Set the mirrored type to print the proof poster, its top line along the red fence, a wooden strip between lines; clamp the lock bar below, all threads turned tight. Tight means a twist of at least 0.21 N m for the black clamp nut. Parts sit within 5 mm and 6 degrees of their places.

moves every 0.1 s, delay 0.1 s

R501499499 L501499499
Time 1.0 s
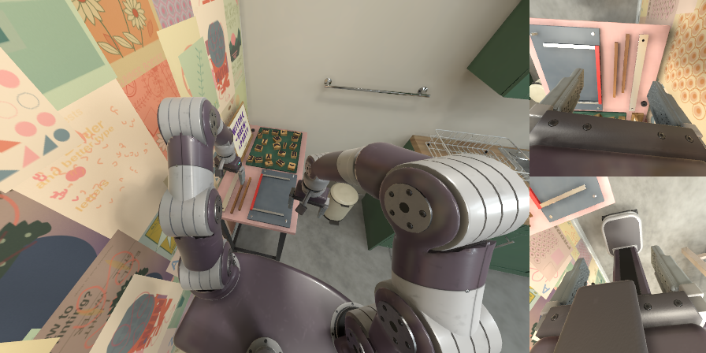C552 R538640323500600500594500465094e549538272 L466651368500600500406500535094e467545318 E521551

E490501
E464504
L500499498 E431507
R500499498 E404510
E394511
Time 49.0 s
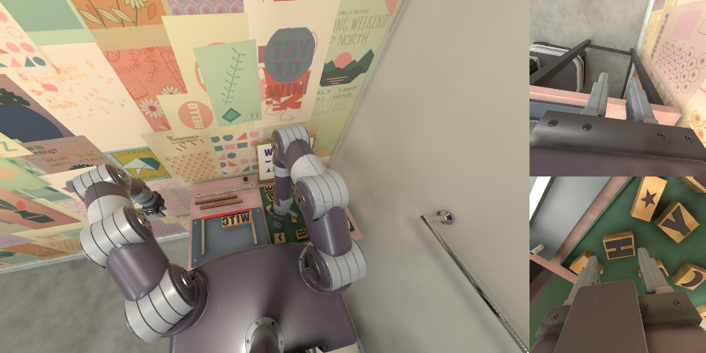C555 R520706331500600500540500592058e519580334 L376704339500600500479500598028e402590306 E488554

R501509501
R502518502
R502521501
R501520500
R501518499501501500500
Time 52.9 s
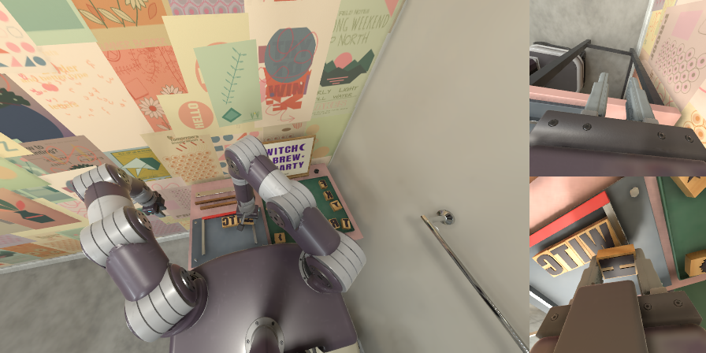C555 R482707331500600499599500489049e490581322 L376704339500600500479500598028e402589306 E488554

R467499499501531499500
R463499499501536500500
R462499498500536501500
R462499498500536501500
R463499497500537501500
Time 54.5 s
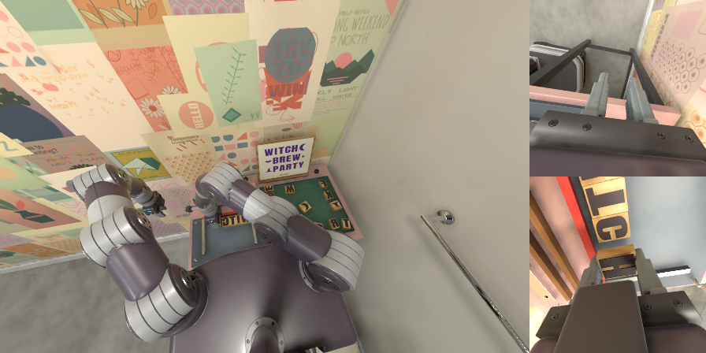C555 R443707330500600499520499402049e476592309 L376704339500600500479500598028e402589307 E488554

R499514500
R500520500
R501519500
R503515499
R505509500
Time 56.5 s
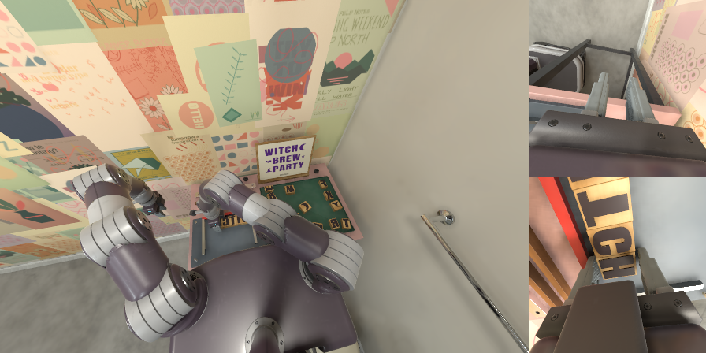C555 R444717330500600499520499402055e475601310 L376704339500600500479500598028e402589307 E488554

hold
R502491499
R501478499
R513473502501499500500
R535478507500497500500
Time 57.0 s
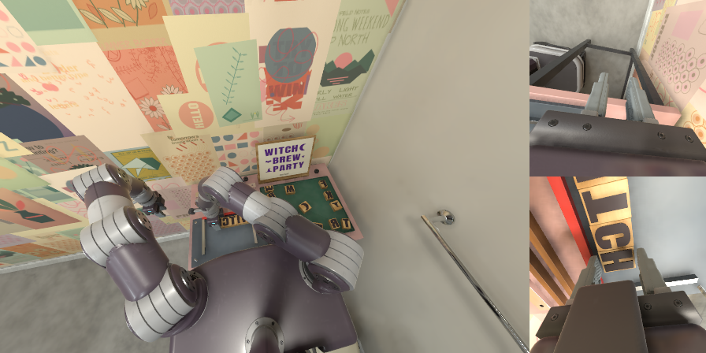C555 R446710331500600500521500402055e476593310 L376704339500600500479500598028e402589307 E488554

R554487511500495500503
R563494513500494499500
R567498513500494499500
R567499513500493499500
R567499513500493499500
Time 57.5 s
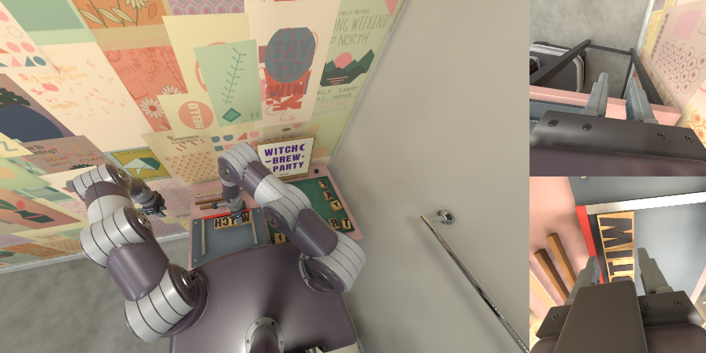C555 R473706336500600500530500405058e486584319 L376704339500600500479500598028e402590306 E488554

R567500513500494499500
R567500513500494500500
R567500514500494500500
R567499514499494500500
R566499515499494499500
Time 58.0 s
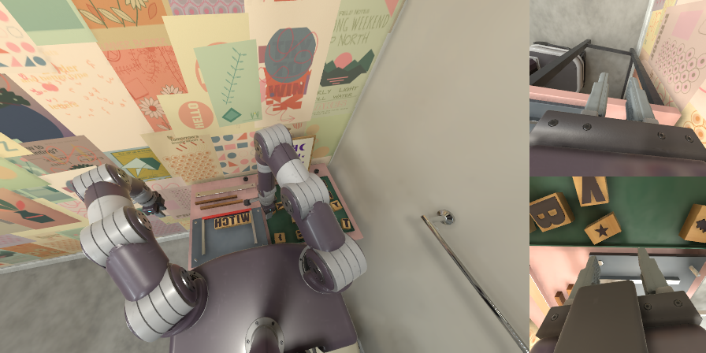C555 R508707343500600500541500409058e508581334 L376704339500600500479500598028e402590306 E488554

R566499516500493499500
R566498517501493499500
R566498517501494499500
R566498517500494499500
R558498515500495499500
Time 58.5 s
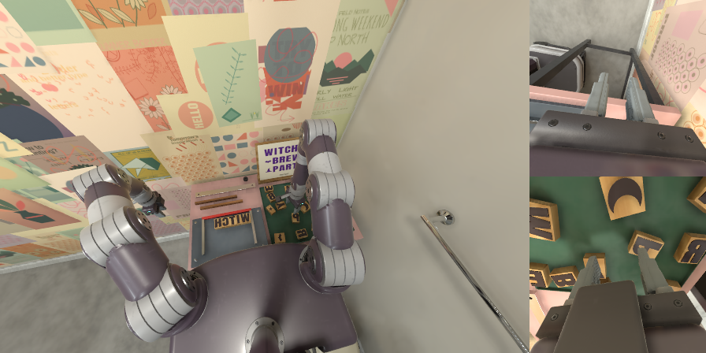C555 R541707349499600500552500414058e538580342 L376704339500600500479500598028e401590306 E488554

R544498513500496499500
R527498510
R513498506500499500500
hold
hold
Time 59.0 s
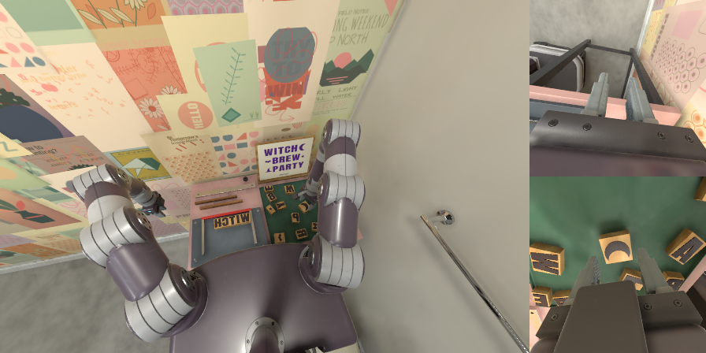C555 R557707353500600499556499417058e555581342 L376704339500600500479500598028e401590306 E488554

hold
hold
hold
R500500501
hold
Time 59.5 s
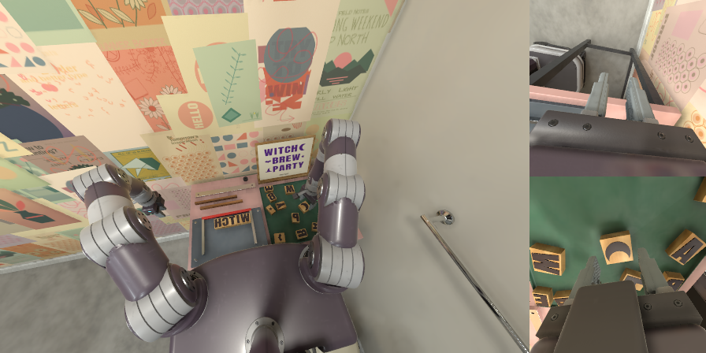C555 R557706353501600500556499417058e554581342 L376703339500600500479500598028e401590306 E488554

hold
hold
R500508498
R500517497
R500521497
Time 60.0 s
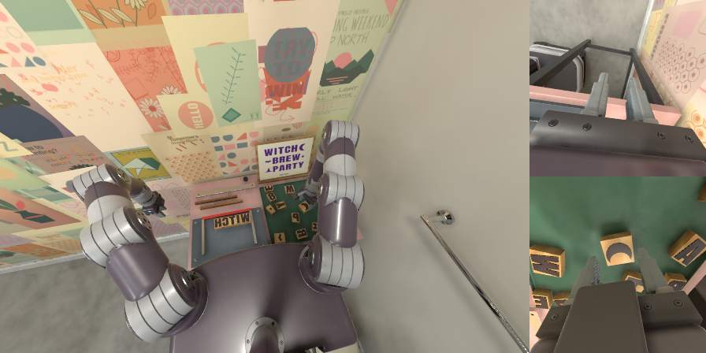C555 R557709353500600499556499417058e555582342 L376703339500600500479500598028e401590306 E488554

R500520498
R500517499
R500514499
R500508499
R500502499500500500460
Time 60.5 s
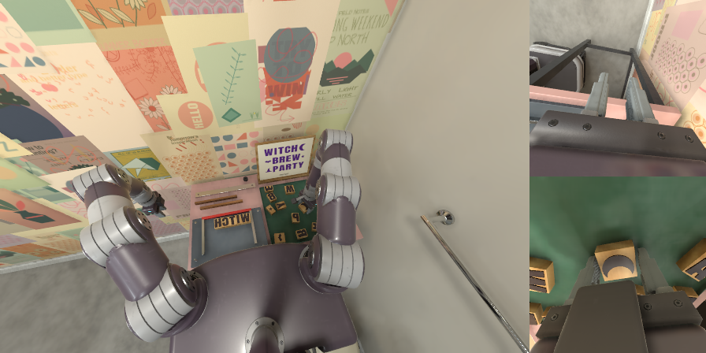C555 R557719353500600499556500417058e555593345 L376703339500600500479500598028e401590306 E488554

R500499499500500500460
R501499499501500500460
R501499499501500500490
R500499499500500500490
R500499499500500500490
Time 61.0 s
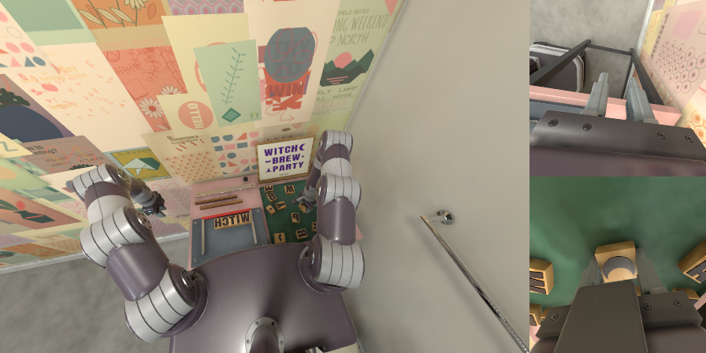C555 R557719353500600500556500417049e555593345 L376704339500600500479500598028e401590306 E488554

hold
hold
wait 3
R501485500
R497472499
R481469495500502500500
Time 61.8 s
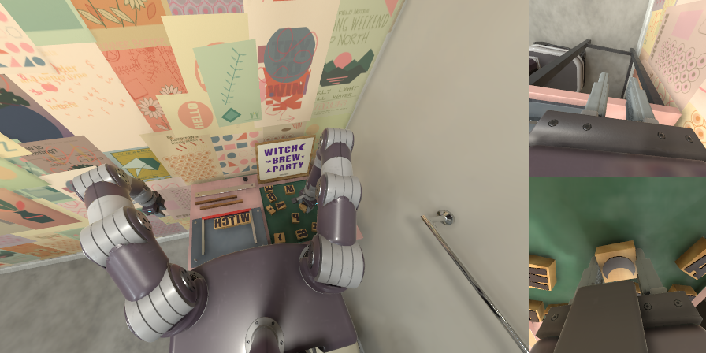C555 R557713353500600500556500417049e554587343 L376704339500600500479500598028e401590306 E488554

R461475491499504500500
R446485488499505500500
R438494486499505500500
R435498486500505500500
R435499487500506500500
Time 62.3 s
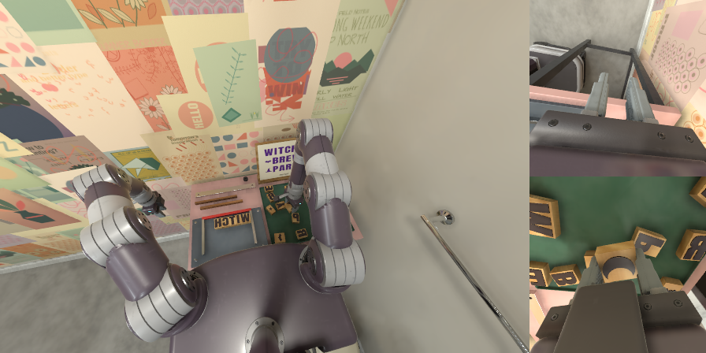C555 R530707347501600500549499413049e530580341 L376704339500600500479500598028e402590306 E488554

R435499487500506501500
R435498488500506501500
R434497489500506501500
R433498489500505501500
R433498489500505500500
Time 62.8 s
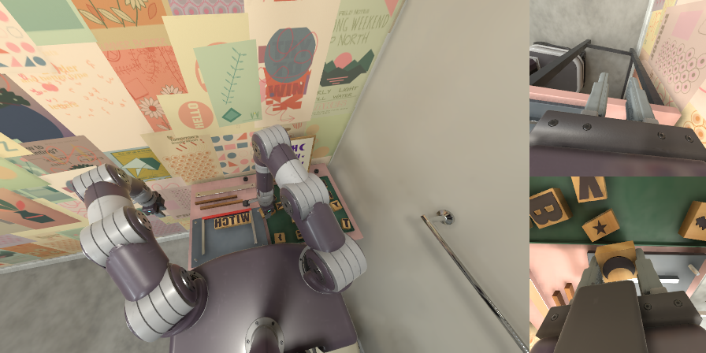C555 R500707341500600500540500408049e506581334 L376704339500600500479500598028e402589306 E488554

R433498490500506500500
R433498488500506500500
R435499484500506501500
R435499485500506501500
R435500485500506502500
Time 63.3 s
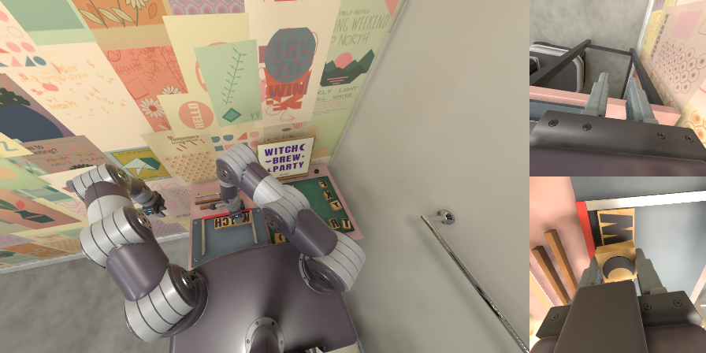C555 R465706335502600500530499405049e485584319 L376704339500600500479500598028e402589306 E488554

R436500485500506502500
R439499486500505501500
R451498488500504501500
R466499491500503501500
R483499495
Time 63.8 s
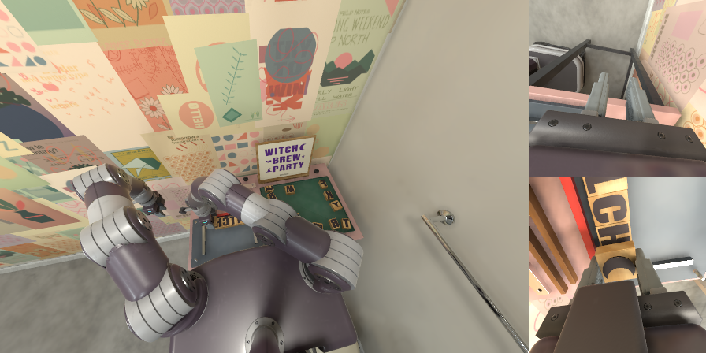C555 R436706329501600500521499402049e474595307 L376704339500600500479500598028e402589307 E488554

hold
hold
R501499499500500501500
hold
Re501505500
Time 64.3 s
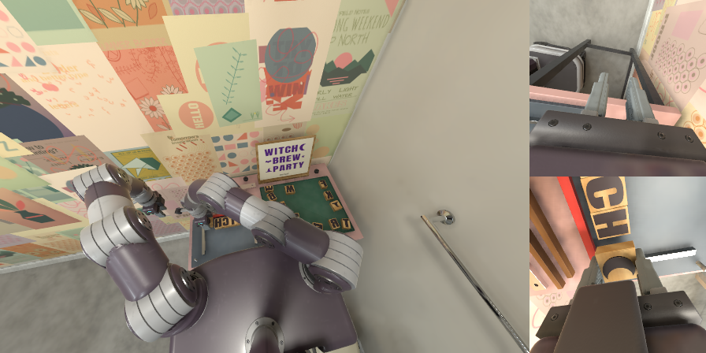C555 R432707328500600500520500402049e472597305 L376704339500600500479500598028e402589307 E488554

hold
hold
R501508500
R501516500
R502516499
R501510499
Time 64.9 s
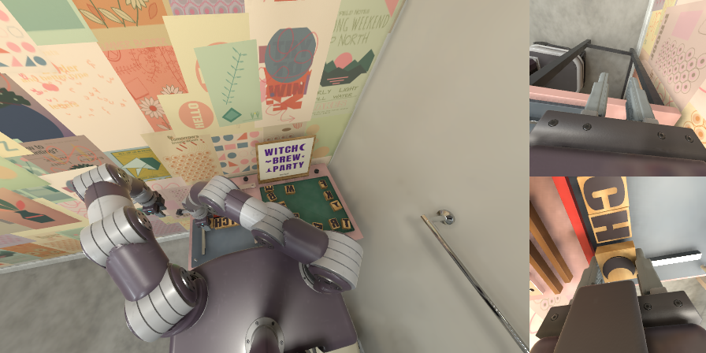C555 R432712328500600499520499402049e472602306 L376704339500600500479500598028e402589307 E488554

R503505500
R504502500
R503504499
R502507499
R502508499
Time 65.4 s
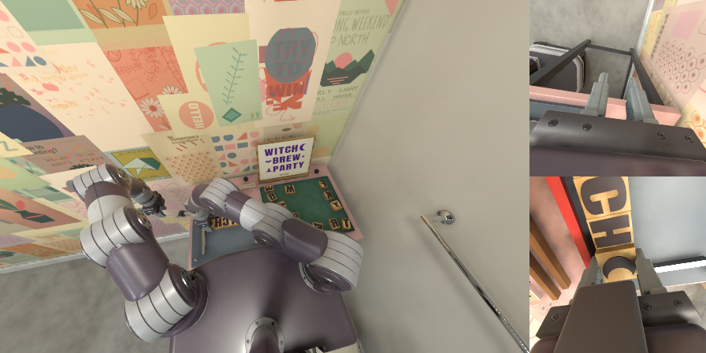C555 R433715329500600500520500402049e472605306 L376704339500600500479500598028e402589307 E488554

R501506499
R501503499
hold
hold
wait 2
R501500500500500500510
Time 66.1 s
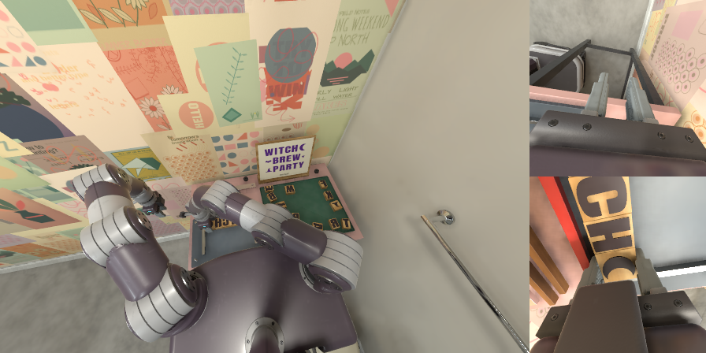C555 R433717328500600500520500402049e472607306 L376704339500600500479500598028e402589307 E488554

R501500500500500500506
hold
hold
R501492499
R501480499
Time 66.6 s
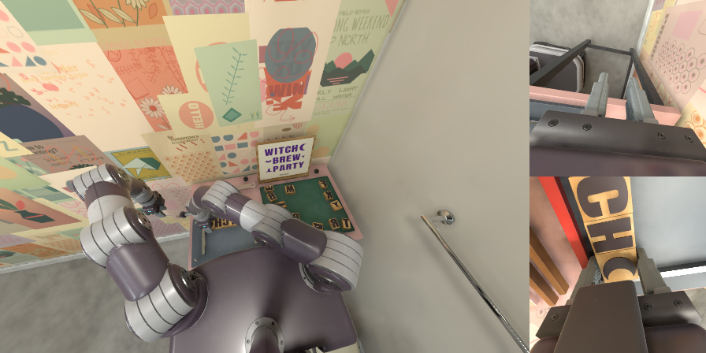C555 R433717329500600499520499402055e472607306 L376704339500600500479500598028e402590307 E488554

R511474502500498500500 L509499501
R529475507500495500500 L521500505
R545482512500492500500 L537502511
R556491515500491499500 L553503516
R561498516500490499503 L562504519
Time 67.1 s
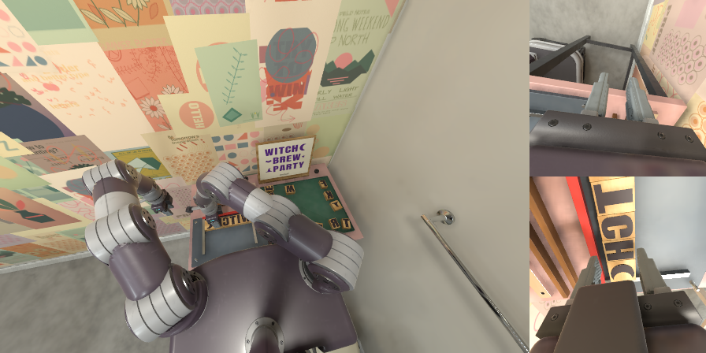C555 R446707332500600500528500404055e476592310 L387705343500600500479500598028e407589310 E488554

R562499516500489499500 L565504520
R562499515500489499500 L565505519501501499500
R562499515500489499500 L564505519
R562500516500489499500 L556504515
R563500516500489499500 L542502512
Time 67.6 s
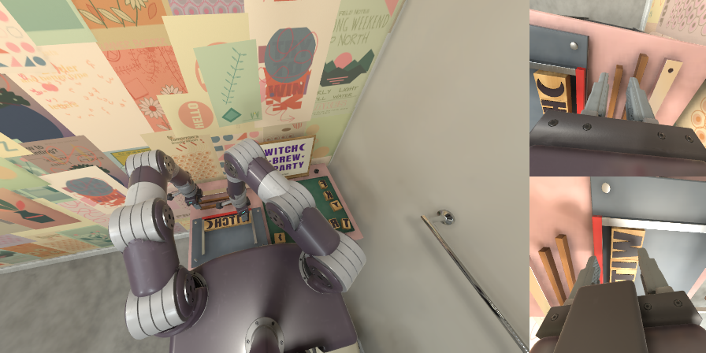C555 R477706340500600500546500411058e489583322 L420708353500600500480500598028e427588319 E488554

R562500516500489500500 L526501507
R560500515500489500500 L512500503
R552499513500490499500
R539499509501493499500
R524500505500496499500
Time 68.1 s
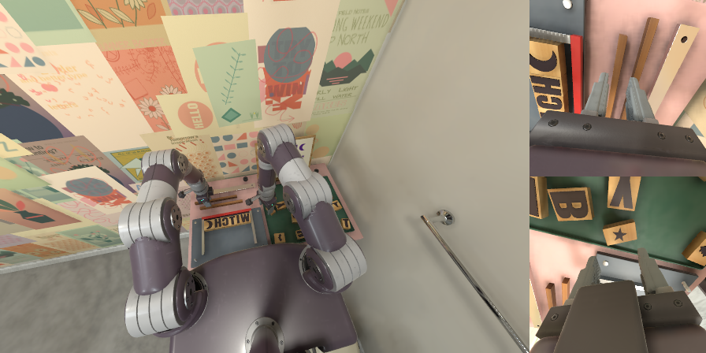C555 R506706348500600500562500422058e509581335 L428708355500600500480500598028e434589321 E488554

R510500502
hold
hold
hold
R501499499 L501508499
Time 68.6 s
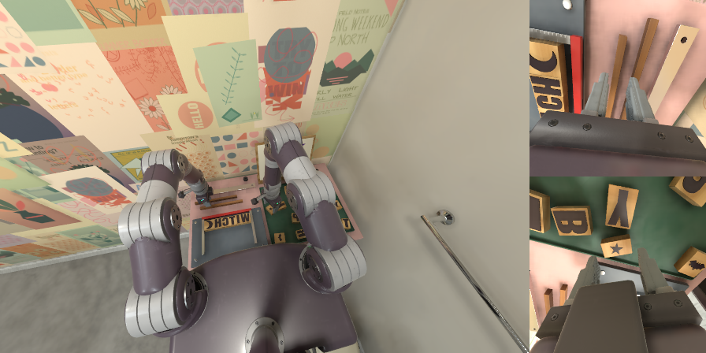C555 R510707349501600499564499423058e514581337 L428708355500600500480500598028e434589321 E488554

L501517498
L501521498
L500520499
L500518498
L500514498
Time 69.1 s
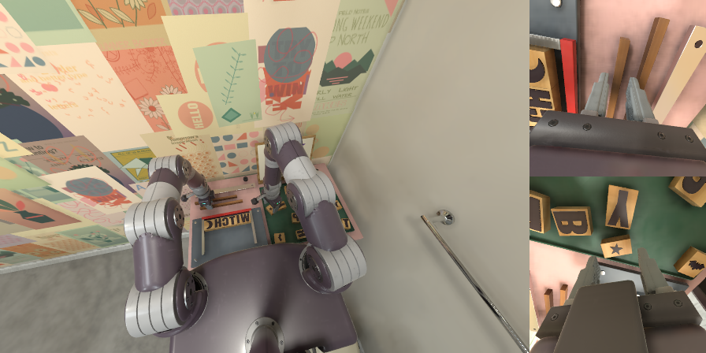C555 R510707349501600499564499423058e514581337 L429718355500600500480500598028e434599323 E488554

L501507499
hold
hold
L500499499500500500472
hold
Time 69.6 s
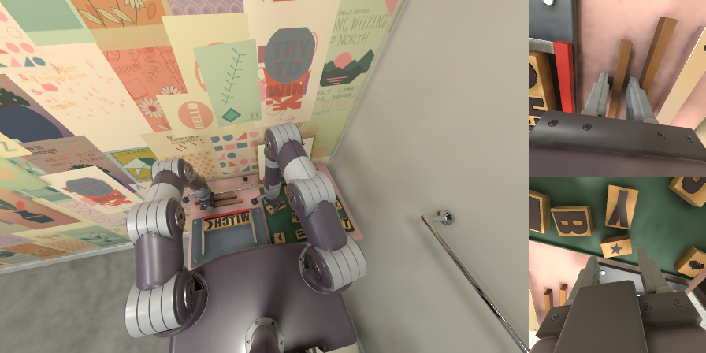C555 R510707349501600499564499423058e514581337 L429721355500600500480500598014e434601323 E488554

hold
hold
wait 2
L500487499
L501474497
L505466488
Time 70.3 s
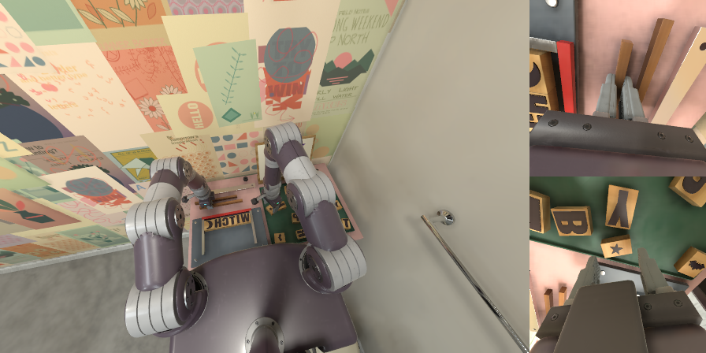C555 R511707349501600499564499423058e514581337 L429716355500600501480499598011e434596322 E488554

L510467476
L515478463
L519492453
L520499448
L520500447
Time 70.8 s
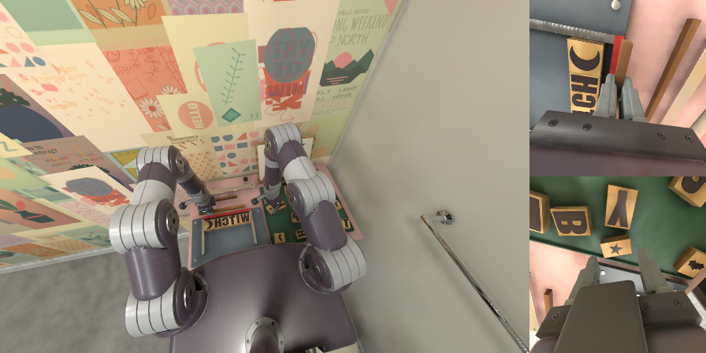C555 R510707349501600499564499423058e514581337 L435707338500600501480499598011e437583318 E488554

L519502450
L517505456
L511510472
L505514489
L501510498
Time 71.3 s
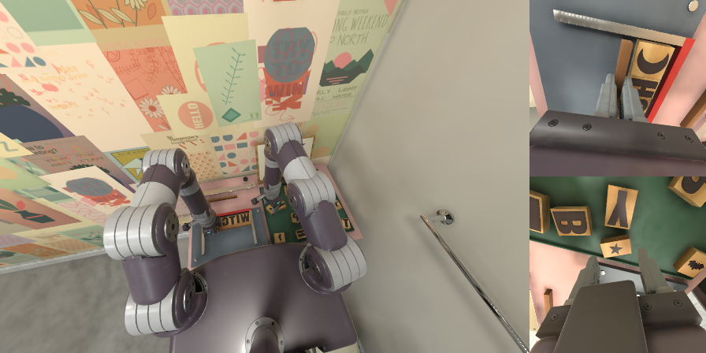C555 R510706349501600499564499423058e514581338 L442711318500600500480500598011e442583315 E488554

hold
hold
hold
L500503498
L500507497
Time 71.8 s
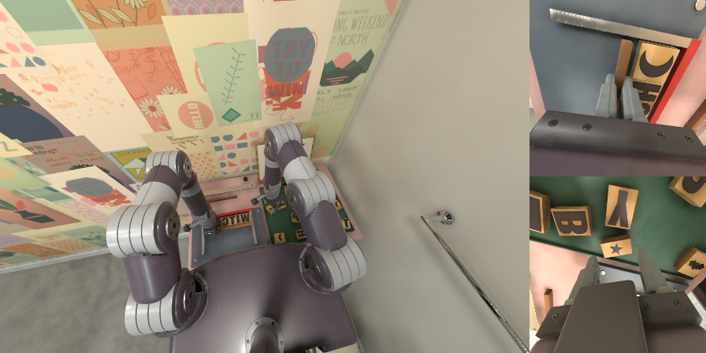C555 R510706349501600499564499423058e514581337 L442712318500600500480500598011e442585316 E488554

L500509498
L500509499
L500508499
L500507499
hold
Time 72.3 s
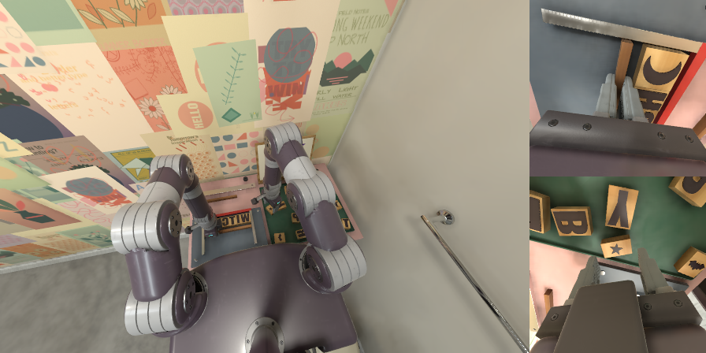C555 R510707349501600499564499423058e514581337 L442717317500600500480500598011e442590317 E488554

hold
hold
hold
L501500500500500500510
L501500500500500500506
L501498499
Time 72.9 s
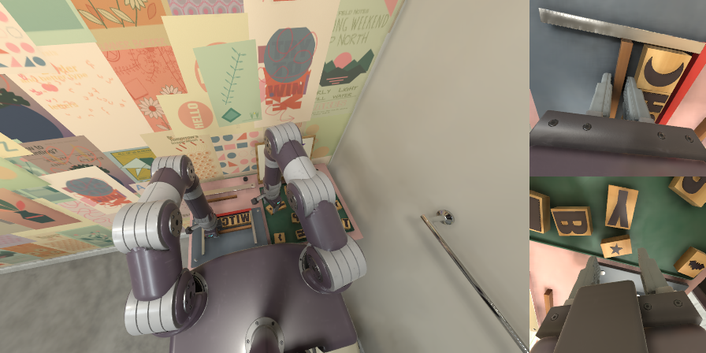C555 R510707349501600499564499423058e514581337 L443718318500600500480500598017e442590317 E488554

L503487498
L509478496
L527483492
L543496488
L538511490
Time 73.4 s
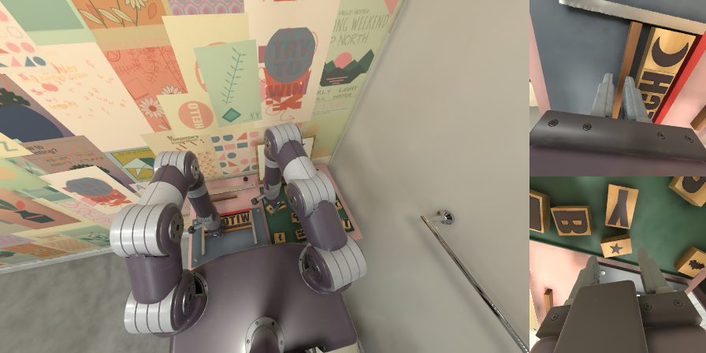C555 R511706349501600499564499423058e514581337 L453712315500600500480500598017e453584315 E488554

L522519495
L507515503
L499507510
L497501512
L497499513
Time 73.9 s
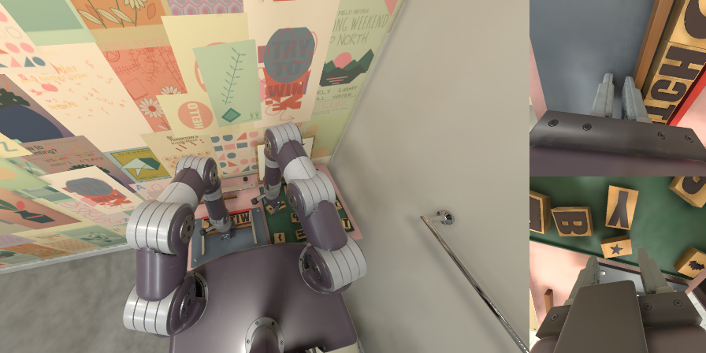C555 R510707349501600499564499423058e514581337 L458718316500600500480500598017e457590316 E488554

L497499512
L498500512
L499499507
hold
hold
